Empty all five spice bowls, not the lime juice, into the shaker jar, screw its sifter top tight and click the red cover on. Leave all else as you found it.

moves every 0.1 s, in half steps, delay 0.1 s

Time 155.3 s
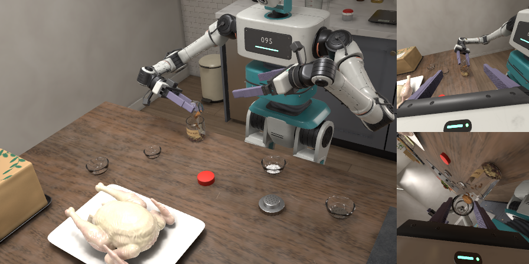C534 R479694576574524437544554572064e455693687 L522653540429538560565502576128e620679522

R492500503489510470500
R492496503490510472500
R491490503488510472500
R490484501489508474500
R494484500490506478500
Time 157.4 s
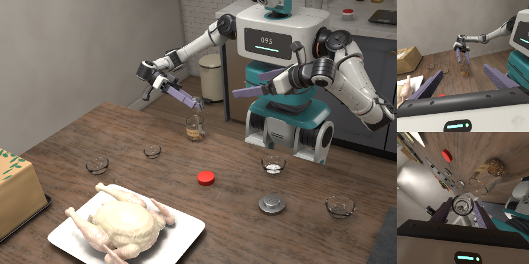C534 R481689576572538442531557576064e451688684 L522653540429538559565502576128e620679522

R501502504512482564500
R467510508510486564500
R428518513510488564500
R394526518507492561500
R371532520504494560500
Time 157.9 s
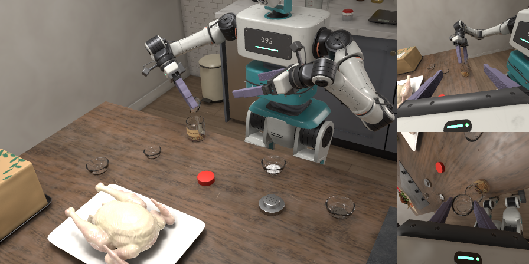C534 R474692577542581458483552584064e444673672 L522653540429538560565502576128e620679522

R361534522504496558500
R361530522504496558500
R361528522504496558500
R359528522504496558500
R361526520502496559500
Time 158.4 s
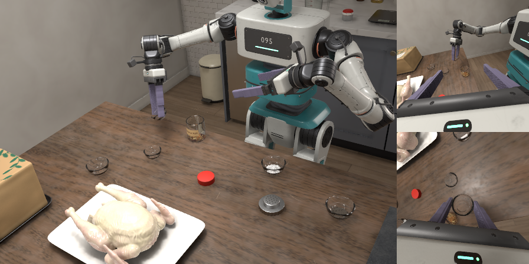C534 R437700583494592462455532584064e442668677 L522653540429538560565502576128e620679522

R364526518502496559500
R377530518502496554500
R397538515501496544500
R439556509501498527500
R477570502500500511500
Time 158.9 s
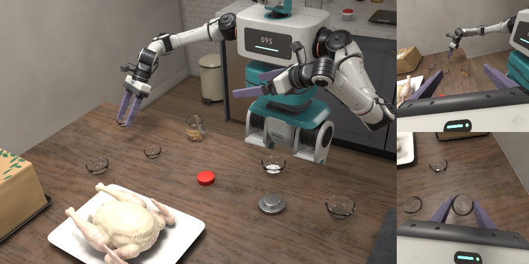C534 R403708588452580464443503582064e444669686 L522653540429538559565502576128e620679522

R497562499499500503500
R502542499500500500523
R502520499
hold
hold
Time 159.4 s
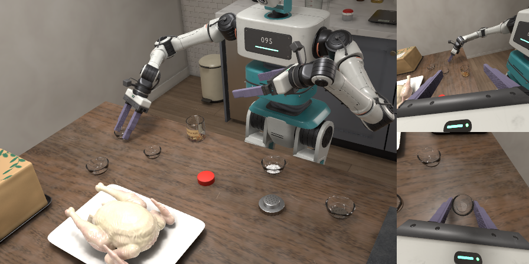C534 R399721588448577464443500582064e445673687 L522653540429538559565502576128e620679522

hold
hold
hold
hold
R505486502 L508518493498496494500
R511466507 L516538484494490489494
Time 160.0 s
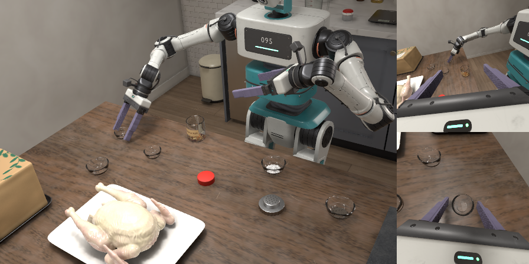C534 R400720589448577464443500582087e445673687 L523655539429540558564501577128e621679522

R514442510498498501500 L529560475492484484500
R514424510498496501500 L539580465490478478490
R503408503499488503500 L545598459488474472500
R494400494499480503500 L550608455485472469485
R488406489499478503500 L552610454484472467500
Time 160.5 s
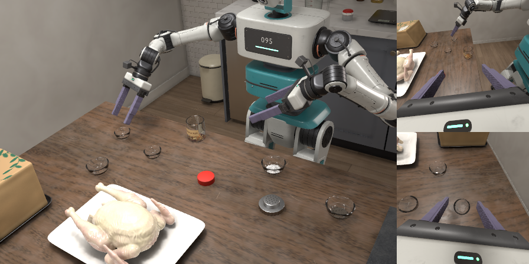C534 R402698590450576458436500577087e444666690 L533678530430560538546498589113e639678527

R485420488497480503500 L552606454487472469497
R488440489497486503500 L549598457487474471500
R492460494498490501500 L544586463487478475500
R497480497 L533564473491484480500
L522542484495488487500
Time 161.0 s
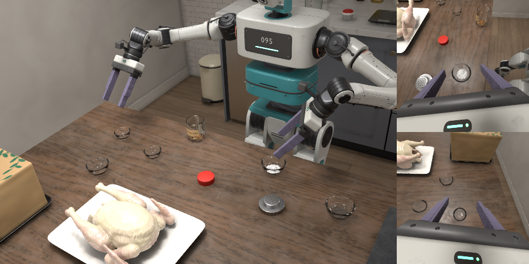C534 R399684588455574451427501568087e443662689 L545701520440578517526499596110e651674532

L511520490497494492500
L503506497497498499497
L500498500498500501497
hold
L500500500502500499497
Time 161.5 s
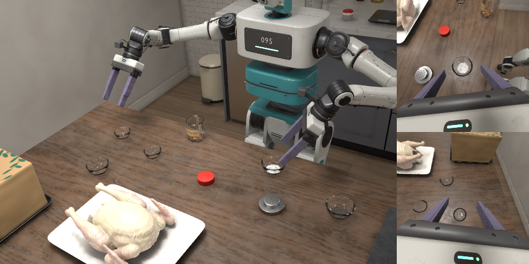C534 R399684587455574451427501568087e443662689 L547705518443581513522501597107e653672533

hold
L498500501500500500500
hold
hold
hold
L490516501
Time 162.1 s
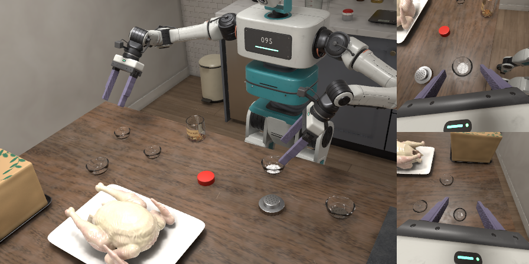C534 R399684587455574451427501568087e443662689 L547705518443581513522500597107e653673533

L480532503500500500494
L468548505
L462556507500502500489
L468548505
L478532504
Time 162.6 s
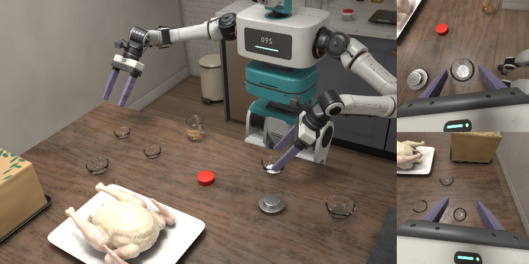C534 R399684588455574451427501568087e443662689 L540715519443581514523500597096e648679532

L489516504
L496506501
hold
L500500500500498500478
hold
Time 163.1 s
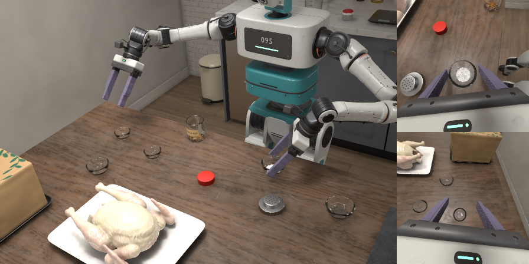C534 R399684587455574451427501568087e443662689 L537719520443581514523500597096e645682532

hold
hold
hold
hold
hold
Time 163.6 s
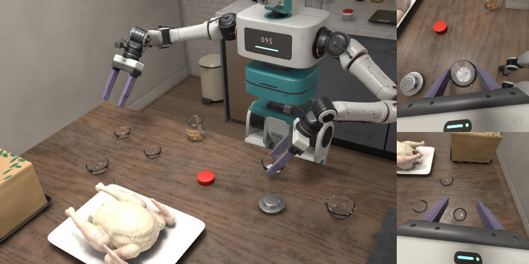C534 R399684587455574451427501568087e443662689 L537719520443581513522500597080e645682532

hold
hold
L500478500
L500452500
L498424505502498499500
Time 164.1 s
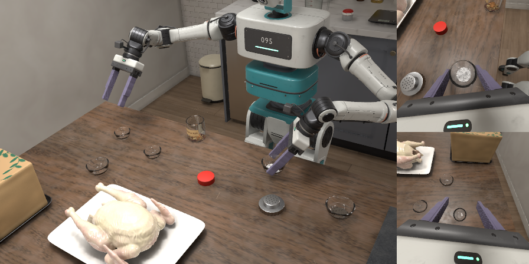C534 R399684587455574451427501568087e443662689 L537718520443581513522500597080e645682532

L488406515505494496500
L468404535510486492500
L450414556517476488500
L432438573523468486500
L424462584528462484500
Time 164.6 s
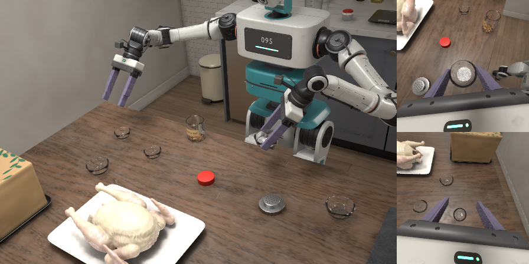C534 R399684587454574451427501568087e443662689 L531694527447584513511491599080e631677524

L418484591529458481500
L416496593529456481500
L414500594529456481500
L417500595531456480500e387478517
L417500595531456480500e394476525
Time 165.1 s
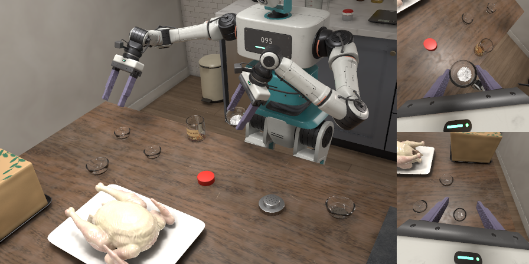C534 R399684587454574451427501568087e443662689 L508690552457588517470468590080e595675521

L415500596530456483500
L414502594530458483500
L416504593529458481500
L426508584526462484500
L437512569521468488500
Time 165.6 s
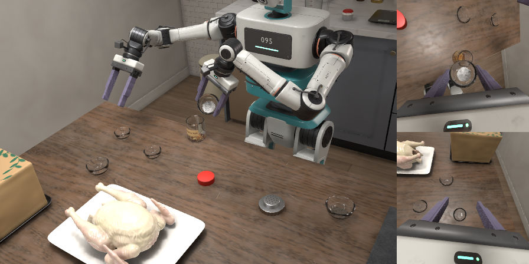C534 R399684587454574451427500568087e443662689 L485690578466590527431457558080e566669532

L453512548518476491500
L469508532513484495500
L486506515506492498500
hold
hold
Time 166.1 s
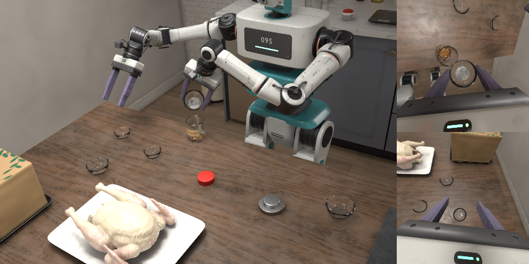C534 R399684587455574451427501568087e443662689 L474693590467589532418456538080e556670541

L499498498
hold
hold
hold
hold
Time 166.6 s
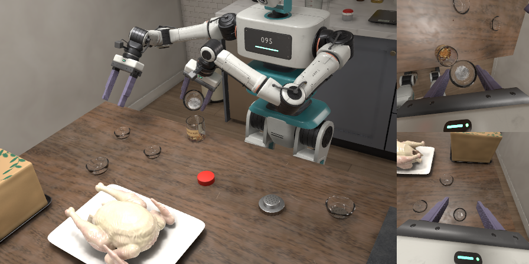C534 R399684587455574451427501568087e443662689 L474693590467589532418456538080e556669541

hold
hold
hold
hold
hold
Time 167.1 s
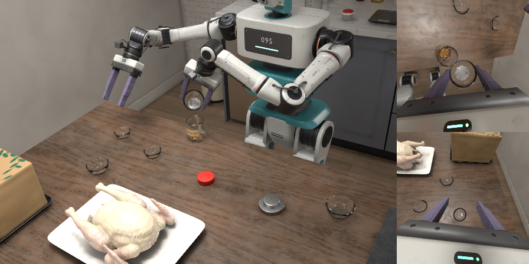C534 R399684588455574451427501568087e443662689 L474693590467589532418456538080e556669541

hold
hold
hold
L500502500508498499500
L499504498515496501500
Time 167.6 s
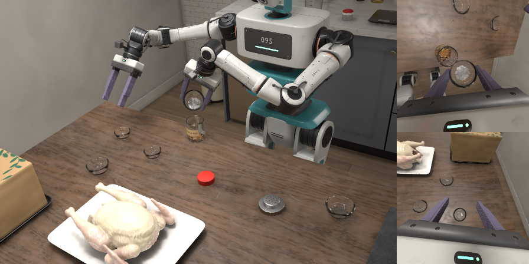C534 R399684587455574451427501568087e443662689 L474693590467589532418456538080e556669541

R499500498 L498506494526492501500
L495506493534490501500
L497502491543488502500
L496494489547488502500e535560503
L497492486551486505500
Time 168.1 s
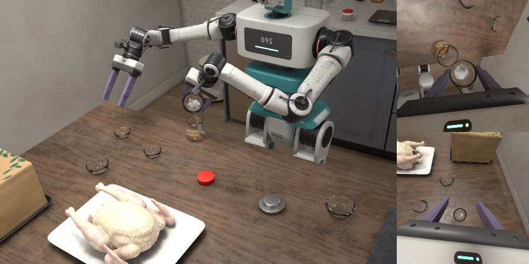C534 R399684587455574451427501568087e443662689 L473694588463577552417448518080e562679539

L497494486551486505500
L497496486547488507500
L500496487542490506500
L500498487536490506500
L500498489532490508500
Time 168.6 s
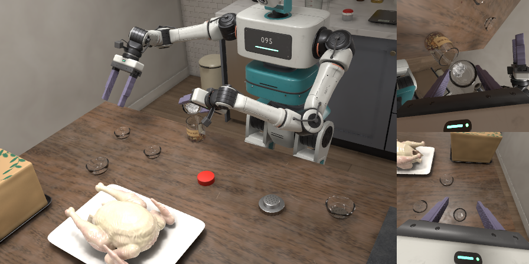C534 R399684587455574451427501568087e443662689 L473693584451542576420443480080e574697543

L500500489530492506500
L500500489530492506500
L500500489529492509500
L503502490529492509500
L503498490531492508500
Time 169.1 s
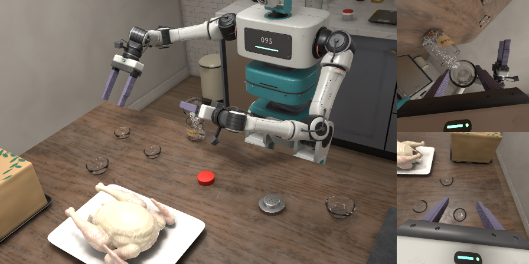C534 R399684587455574451427501568087e443662689 L473693581443518580426446460080e579705548

L503494490531492508500
L503484490529492509500
L503474490527492510500
L502474493522494509500
L502482495515496505500
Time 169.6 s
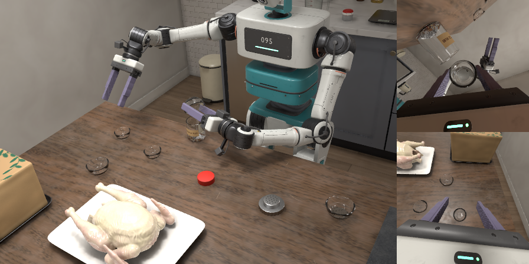C534 R399684587455574451427501568087e443662689 L474689578436489576435454439080e584714558

L501490497508498504500
hold
hold
hold
hold
L499500503495502498500
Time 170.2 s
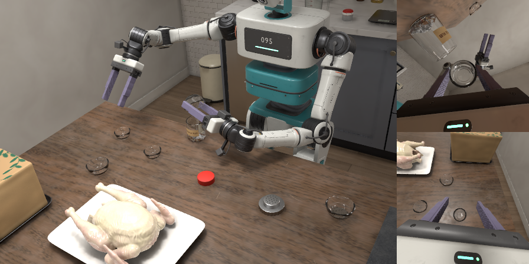C534 R399684587455574451427501568087e443662689 L474687578435484574437456436080e584715559

L498500507485504495500
L497502510476506492500e486478473
L496502512467508490500
L495504517457512487500
L496504518450514484500
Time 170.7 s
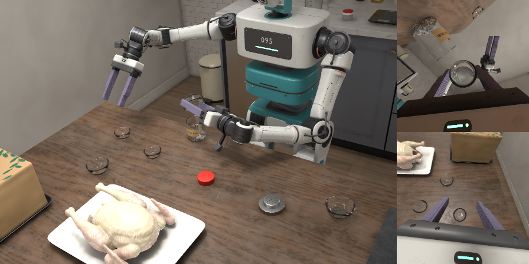C534 R399684587455574451427501568087e443662689 L473687580439504579431448450080e580707550

L498502520443514484500
L498502520440516485500
L500502519438516488500
L505502513440516492500
L518502498442520499500e466434482
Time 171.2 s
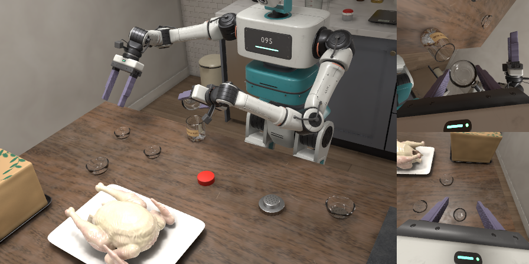C534 R399684587455574451427501568087e443662689 L473688586455555570419442492080e568686538

L536506475444526505500e487450481
L558514448450532514500
L575520425454538520500
L584524413457542524500
L586524412460542525500
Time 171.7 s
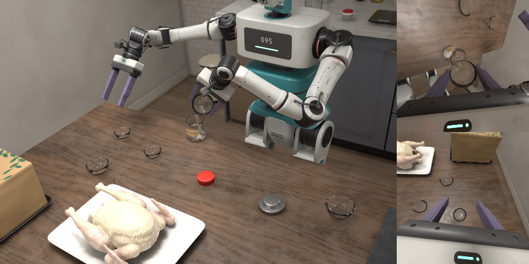C534 R399684587455574451427501568087e443662689 L485691575463579549428442539080e572679532

L586524412460542525500
L583524411460542525500
L583522411459542523500e601508479
Re499494503 L583522411459542523500e606508488
L581522412460542525500
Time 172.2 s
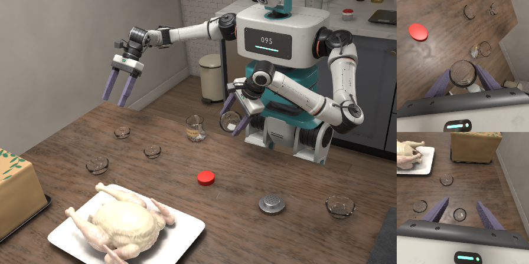C534 R399684587455574451427501568087e443662689 L508697551458585531466453582080e599680523

L581520412460542525500
L580518414459542523500
L575520418461540522500
L563528431467534520500
L549538447474526516500
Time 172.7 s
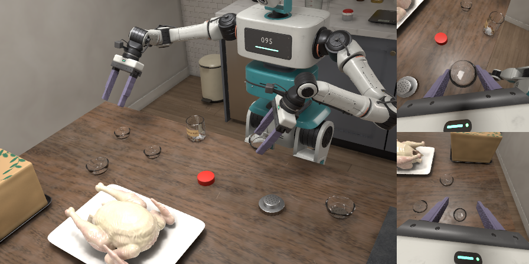C534 R399684587455574451427501568087e443661689 L531703527448584517509486599080e633679525

L528554471484514508500
L509562490
L499554498
L499536498500500500524
L501518502
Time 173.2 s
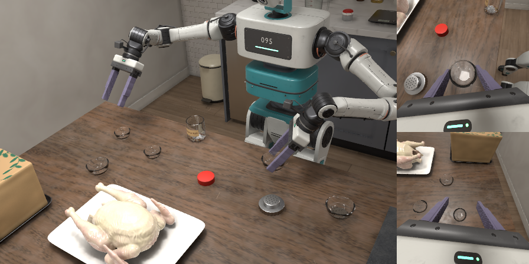C534 R399684587455574451427501568087e443661689 L537717520444582513522500598080e645680531

hold
hold
hold
hold
hold
